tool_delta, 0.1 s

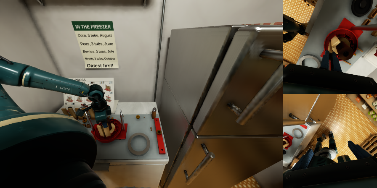R 288 70 22, -1 100 0, 77 1 -64, 110. L -201 431 343, -1 100 -1, -32 0 95, 8. Base. Head 34 34. Camera 586, 0 55 83, 100 0 0

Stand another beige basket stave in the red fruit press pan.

R500500500 L501499510500500500492 B500500500 E499500
